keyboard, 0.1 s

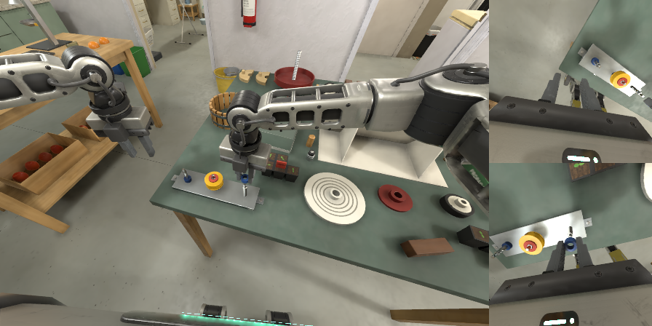R 2 405 286, 0 100 0, 95 0 -32, 22. L -271 345 325, 0 100 0, 100 0 5, 38. Base. Camera 516, 0 77 64, 100 0 0

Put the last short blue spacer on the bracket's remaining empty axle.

R> f8 x22
